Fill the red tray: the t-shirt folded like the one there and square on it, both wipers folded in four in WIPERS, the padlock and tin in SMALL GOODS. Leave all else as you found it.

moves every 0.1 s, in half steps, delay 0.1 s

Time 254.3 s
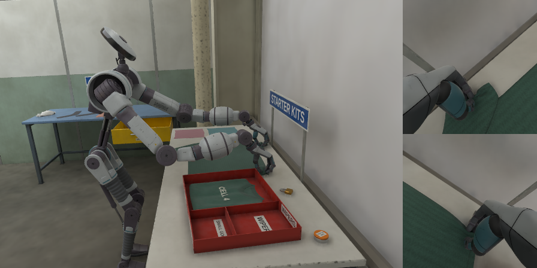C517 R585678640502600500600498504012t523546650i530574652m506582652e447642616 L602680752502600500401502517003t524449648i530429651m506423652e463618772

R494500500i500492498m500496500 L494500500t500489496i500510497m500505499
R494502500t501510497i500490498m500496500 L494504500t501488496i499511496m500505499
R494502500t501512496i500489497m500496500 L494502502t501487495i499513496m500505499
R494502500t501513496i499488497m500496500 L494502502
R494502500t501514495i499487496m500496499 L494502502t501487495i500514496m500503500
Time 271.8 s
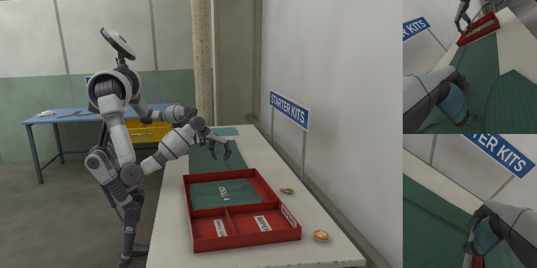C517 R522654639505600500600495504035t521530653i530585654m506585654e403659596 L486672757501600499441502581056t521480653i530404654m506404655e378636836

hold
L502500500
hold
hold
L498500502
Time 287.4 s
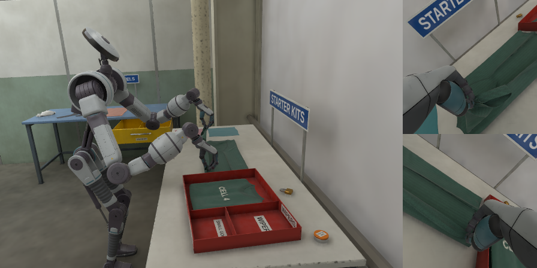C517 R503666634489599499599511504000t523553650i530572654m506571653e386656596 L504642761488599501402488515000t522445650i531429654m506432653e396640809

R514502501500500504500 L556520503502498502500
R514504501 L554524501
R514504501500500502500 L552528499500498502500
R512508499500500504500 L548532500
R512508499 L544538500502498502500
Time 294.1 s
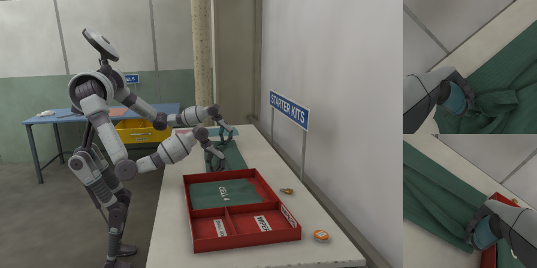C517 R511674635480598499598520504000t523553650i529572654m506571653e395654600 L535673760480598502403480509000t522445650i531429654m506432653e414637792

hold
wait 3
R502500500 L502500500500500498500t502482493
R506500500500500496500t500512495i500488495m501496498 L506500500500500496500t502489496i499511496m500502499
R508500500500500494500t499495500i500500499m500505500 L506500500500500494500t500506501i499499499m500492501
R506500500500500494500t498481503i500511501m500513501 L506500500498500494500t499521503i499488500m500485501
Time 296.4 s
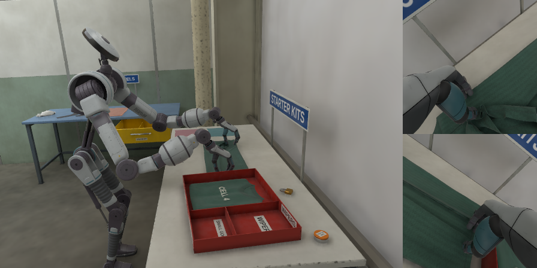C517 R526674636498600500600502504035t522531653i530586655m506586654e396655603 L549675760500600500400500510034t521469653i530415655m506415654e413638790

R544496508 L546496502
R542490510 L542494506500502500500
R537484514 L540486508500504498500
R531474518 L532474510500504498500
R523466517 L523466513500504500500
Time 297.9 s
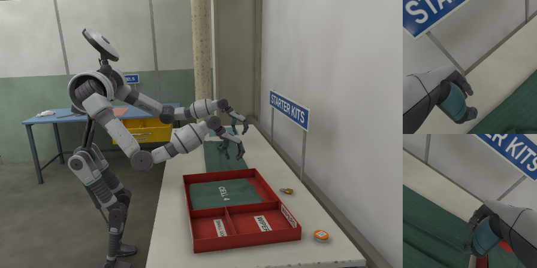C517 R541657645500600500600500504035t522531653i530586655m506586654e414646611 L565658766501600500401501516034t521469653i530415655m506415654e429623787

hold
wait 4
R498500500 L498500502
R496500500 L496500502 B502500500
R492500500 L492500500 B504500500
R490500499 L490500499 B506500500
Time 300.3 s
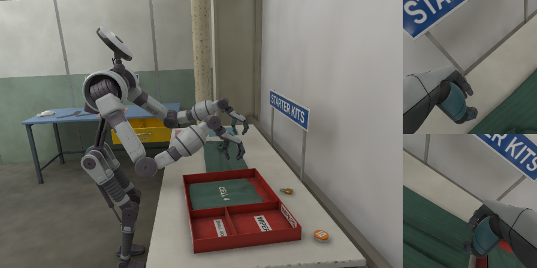C517 R541657645500600500600500504035t522531653i530586655m506586654e420654606 L565658766500600500401500517034t521469653i530415655m506415654e434635798

R474500497 L474502499 B513500499
R476500497 L476498499 B512500499
R480498499 L480500499 B510500500
R484500501 L482502499 B509500500
R486500501 L486500501 B507500500
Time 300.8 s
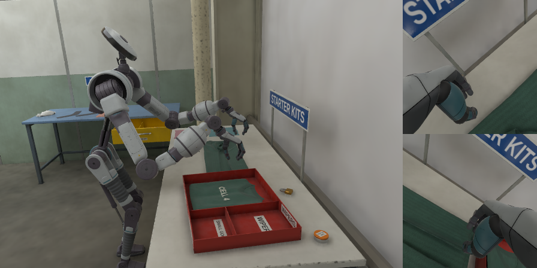C517 R541657644500600500600500504035t522531653i530586655m506586654e421656604 L565658766500600500401500517034t521469653i530415655m506415654e436637801

R490500500 L490500500 B505500500
R494500500 L494500500 B503500500
hold
hold
hold
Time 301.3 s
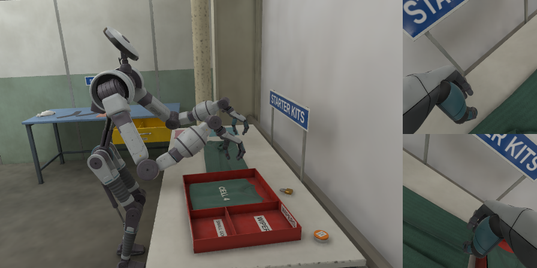C517 R541657644500600500600500504035t522531653i530586655m506586654e422656604 L565658766500600500401500517034t521469653i530415655m506415654e436638802

R498500502500496500500t500497500i500503500m500503500 L486500497500506500500t500503500i500497500m500497500
R496500502500492500500 L472500495500514500500t500506500i500494500m500494500
R494500502500488500500i500502500m500502500 L456500494500524500500t500510500i500491500m500491500
R494498504500486500500 L446500491500530500500t500510500i500491500m500491500
R492498504500484500500 L440502489498532500500
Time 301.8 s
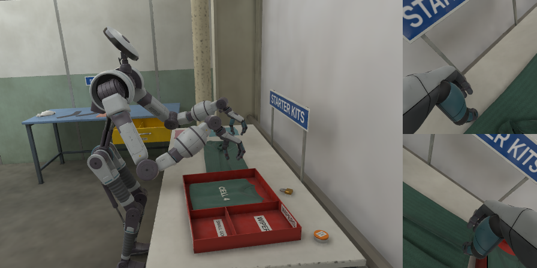C517 R541657645500600500600500509040t521529653i530588655m506588654e422656602 L560658765500600500404500527045t521475653i530409655m506409654e433639805

R492500504500482500500 L441502487498534500500
R492500502502482500500 L443502487498534500500t500501500
R492500502502484500500 L445504487498534502500i500499500
R492500502500484500500 L447506487498534502500
R490500504500484500500 L449504488498534500500
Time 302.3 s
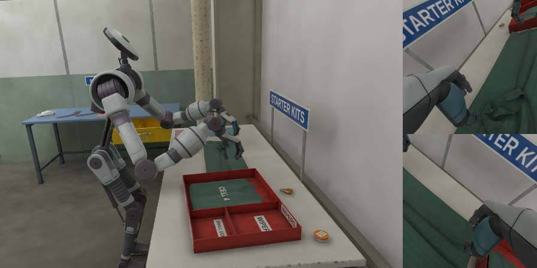C517 R539657646500600500597500523040t521528653i530588655m506588654e421655598 L546658762502600500414501552058t521481653i530403655m506403654e423640813

R490500504502484500500 L449506486498532500500
R490500502502482500500 L447506485500532502500
R490500502500482500500 L449506484500534502500
R492500502500484500500 L451508486498534502500
R490502502502484500500 L451510486498534502500
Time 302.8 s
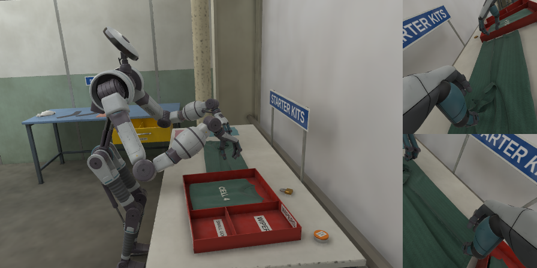C517 R536656646501600500592499539040t521528653i530588655m506588654e420653594 L531660758502600499436502577058t521481653i530403655m506403654e417639819

R490502502502484500500 L451512484500534502500
R490500502500484500500 L451516482500534502500
R490500502500482500500 L449524482500534502500
R490500502500482500500 L459540482498532500500
R490502502502484500500 L469552485498526502500
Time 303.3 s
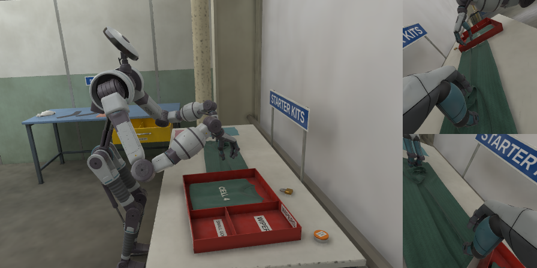C517 R533657647501600500585499553040t521528653i530588655m506588654e419652591 L518664753501600499463501593058t521481653i530403655m506403654e413639823

R490502502502484500500 L486554489500516502500
R490500500500484500500 L502544494
R488500499500484500500 L512528497
R488500501500482502500 L520510499
R488502501502482502500 L532502500
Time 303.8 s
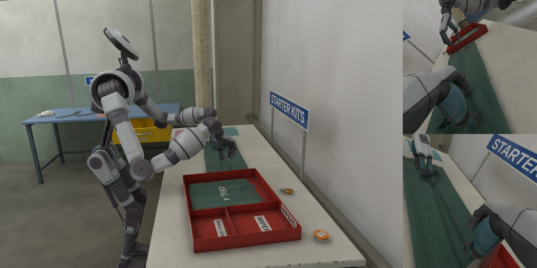C517 R530657647501600501576499565040t521528653i530588655m506588654e418650587 L515676750500600498475502597058t521481653i530403655m506403654e411641820

R490502502502484500500 L540500498
R490502500500484500500 L544502498
R490500500500484500500 L546500498
R488500499500484500500 L546500498
R486502501502482500500 L544500496
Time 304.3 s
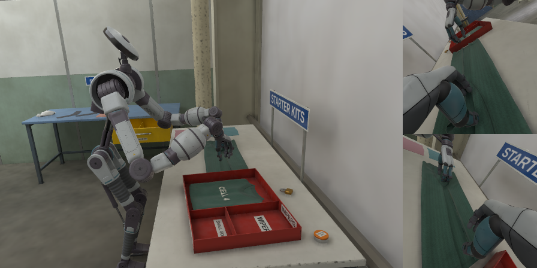C517 R527657648501600501565499576040t521528653i530588655m506588654e418648584 L525676750500600498475502597058t521481653i530403655m506403654e420640816

R488500501502482500500 L544500496
R488500499500484500500 L544500496
R488500499500484500500 L544500496
R488502499500484502500 L544500496
R488502499500482502500 L546498494
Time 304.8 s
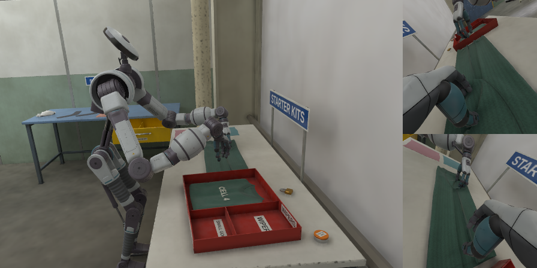C517 R524657648501600501552498585040t521528653i530588655m506588654e418647582 L537676749500600498475502597058t521481653i530403655m506403654e430638810

R488500501502482500500 L544500494
R488502501502484500500 L544498494
R488502499500484500500 L542498492
R488500499500484500500 L541488490
R488502499500484500500 L535480486
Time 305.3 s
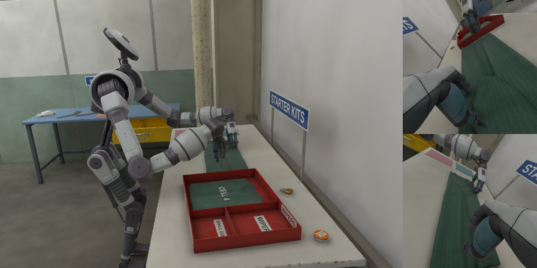C517 R520658648501600502538498593040t521528653i530588655m506588654e419645580 L549676748500600498475502597058t521481653i530403655m506403654e440634803

R486504499500482500500 L525478485
R486506497500482500500 L517482487t500498500i500502500m500502500
R486510493500484502500 L507482478t500495500i500505500m500505500
R486514491500486502500 L501478470500502500500t500495500i500505500
R492510494502490500500 L499484476t500495500i500506500m500505500
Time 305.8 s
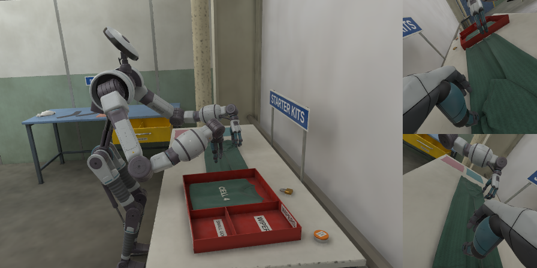C517 R517659647501600501523498597040t521528653i530588655m506588654e419644578 L555671743500600498475502597055t521480653i530405655m506405654e446631799

R496506498 Lt500496500i500505500m500505500
Lt500496500
Lt500494499i500505499
R500500500 L500498496t500499500i500501500
R494508496498494500500 L500482466500502500500t500499500
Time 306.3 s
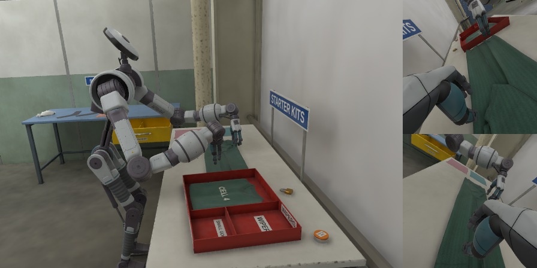C517 R516661646501600502519498598040t521528653i530588655m506588654e418644577 L555669740500600498476502597042t522474653i530411655m506411654e447631798

R488518489498486500500 L499466434500504500500
R489518487500486500500 L500468414500504500500
R490514490502490502500e494504502 L500480408500504500500
R494506496 L498492408
L498498408
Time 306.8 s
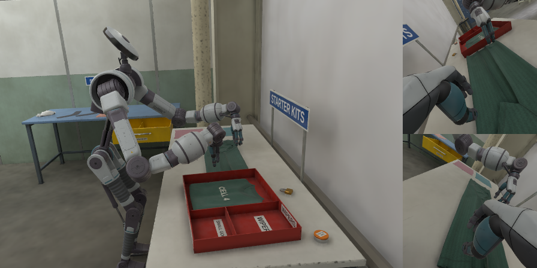C517 R513664644500600502510498599040t521528653i530588655m506588654e417643576 L555663724500600498478502598040t522472653i530412655m506412654e452630790

L498502408500502498500
L500500408
L500498408500502500500
L500500406
L500498406
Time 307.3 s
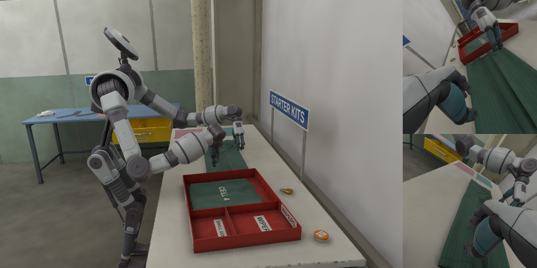C517 R513664644500600502510498600040t521528653i530588655m506588654e417644577 L555663702500600499480501598040t522472653i530412655m506412654e457631777

L500500408
L500500408498502498500
L500498408
L500500408500502500500
L500502408
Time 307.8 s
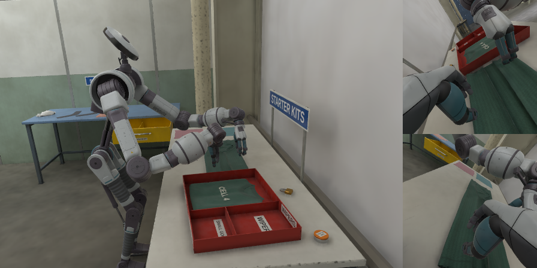C517 R513664644500600502510498600040t521528653i530588655m506588654e417644577 L555663675500600498481502598040t522472653i530412655m506412654e461629761

L500508408
L500512412
L501512428e512484459
L500510448e515480481
L501506474e508486496
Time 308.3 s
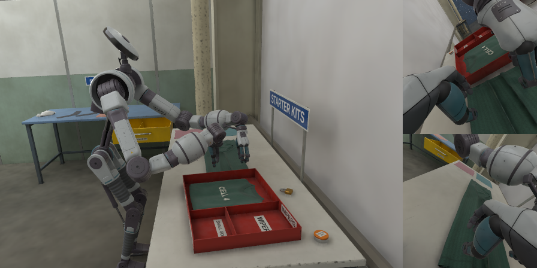C517 R513664644500600502510498600040t521528653i530588655m506588654e417644577 L555665651499600499482501598040t522472653i530412655m506412654e465625744

hold
hold
hold
R498506496500498500500t500498500i500501500m500501500 L498504496500502500500t500502500i500498500m500499500
R498512492500496500500i500502500m500502500 L496512492500504500500m500498500e506492502
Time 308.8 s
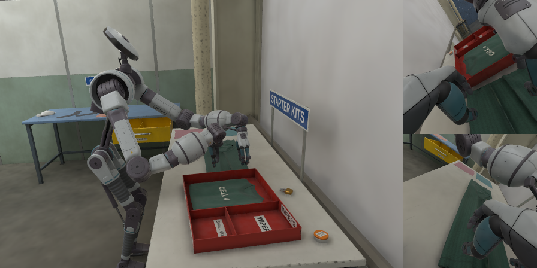C517 R513664644500600502510498600040t521528653i530588655m506588654e417644577 L555666648500600498481502598040t522472653i530412655m506412654e466623744

R497520488500494500500t500498500 L493518486500508500500i500498500e510486506
R497524486500492500500 L495522486500508500500e514482507
R497528488500490500500t500499500 L495526486500510500500e512482501
R498530490500490500500 L496530492500508500500e506488496
R498530494 L498530494498506500500e504490498
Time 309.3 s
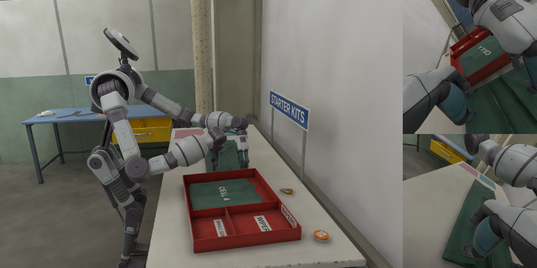C517 R512669641500600502503498600044t521526653i530590655m506590654e416644576 L554671645500600499488501599043t521474653i530410655m506410654e469620744

R500530498 L500530498e506490504
R500526500 L500526502e504496504
R500518502 L500518502
L500510500
hold
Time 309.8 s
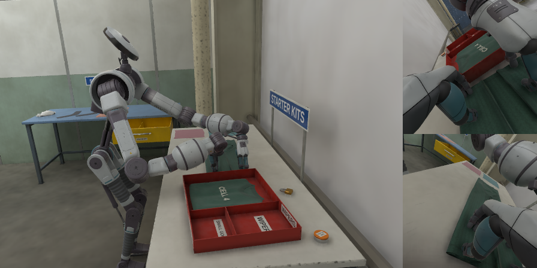C517 R512677641500600502501498600044t521526653i530590655m506590654e415645577 L554678644500600498491502600044t521474653i530410655m506410654e470618744

hold
hold
R500504500 L500504500
R500506500 L500506500
R500506500
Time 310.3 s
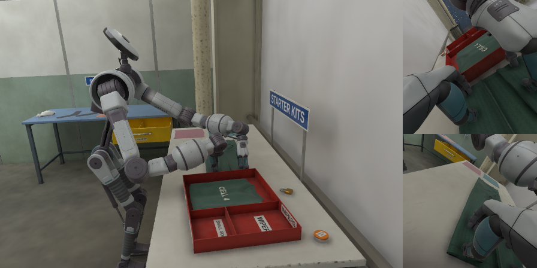C517 R512677641500600502501498600044t521526653i530590655m506590654e414645577 L554679644500600498490502600043t521474653i530410655m506410654e470618744

hold
hold
Lt500501500
hold
R500502500
R500504500
Li500499499
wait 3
R500504502 L500502502i500500501
R502504504t501501500i500498500m500499500 L500502506t500499500m500502500
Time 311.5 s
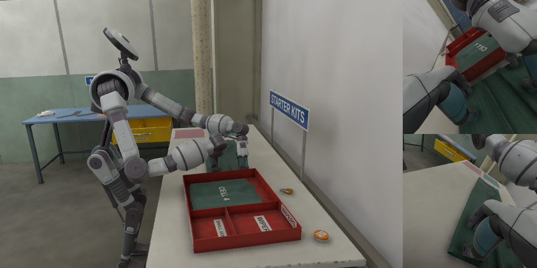C517 R512678641500600502501498600044t521526653i530590655m506590654e414645577 L553679644500600498490502600044t521474653i530409654m506410654e470618743

R502504506t501504500i500497500 L500504508t500498500i500503501
R500504508t501513498i500492499m500496499 L500504508t501490498i500505499m500503499
R500504508t502523495i500486497m500493498 L502504508t502480496i500512497m500506498
R502504508t502527493i500483496m500491498 L502504510t503472492i500517495m500510497
R502502506t502521494i500486496m500491498 L502502508
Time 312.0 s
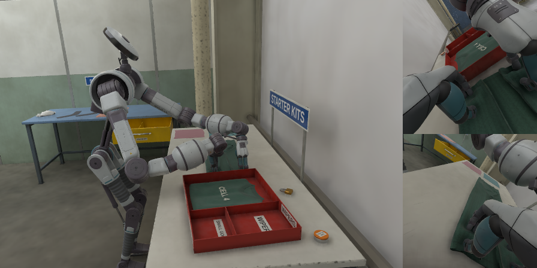C517 R512678643500600502501498600021t522541650i530579653m506585653e414645577 L553679646500600498490502600025t522461651i530417653m506415653e469619745

R500502506t501513496i500490497m500492499 L500500508t501486496i500510498m500507499
R500500506t501509498i500492498m500494499 L500500506t500492498i500507499m500505499
R500502508i500491498m500495500 L498500506i500508499m500505500
R502502506t501511496i499490497m500495499 L500500506t501491498i499509498m500506500
R502502506t501512496i499488497m501494499 L500502508t501489496i499510497m500506499
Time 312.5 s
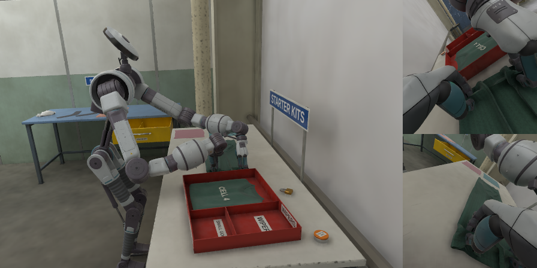C517 R512678644500600502501498600003t523552649i530573652m506575652e415646578 L553679648500600498490502600003t523448648i530426652m506424652e469620747

R500502506t501513495i499487496 L500502508t501488496i500511497m500506499
R500502508i500487496m500495499 L500502508t501487495i500512496m500506498
R500502506t501515495i500486496m500494499 L500502508i500513496m500506499
R502502506i500486495 L500504508t501486495
R502502506t501516494i500486495m500494498 L502502508i500513496m500506499
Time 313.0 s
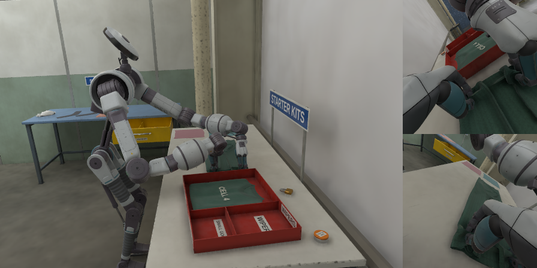C517 R512678646500600502501498600001t523551650i529572653m506573653e415646579 L553679650500600498490502600000t523448649i530426653m506428652e469620748

R500504506t501518493i500485494m500493497 L502502506t501485494i500514495
L500504504t501484494i500515495m500506498
L500504502
Lm501506498
Rm501493498 Lt501483493i499515494m501507497
Li499516494
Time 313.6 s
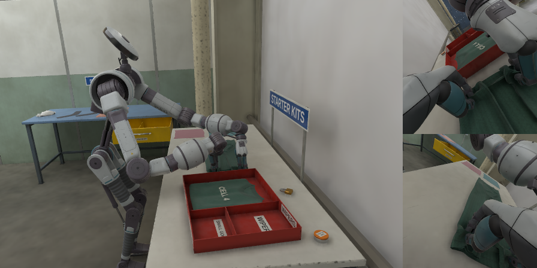C517 R512678647500600502501498600001t523551650i530572654m505572653e416646580 L553679651500600498490502600000t524447650i530426654m506429653e468620750

Ri499484494
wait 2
R502480508498500500500t502519493m500493497 L500480506
R501454514 L499454514498500500500
R501438520496500500500i501483494 L501438520
R497440524t502520492 L499440524498500500500
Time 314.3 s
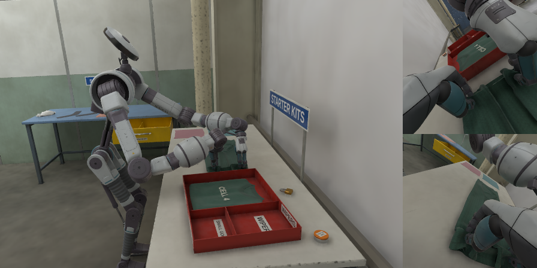C517 R512672649500600501501499600000t523551651i529572654m506571653e417646579 L553673653500600497490503599000t524448650i530426654m506430653e469620752

R499440528496500500500m501493497 L499442526498500500500
R499442530i499483493m501492497 L499442530496500500500m500506498
R500442534498500500500 L498444534e504484542
R498444538498500502500 L498446538498500502500t501482493
R500444542496500502500i499482493e539494526 L498444542498500502500
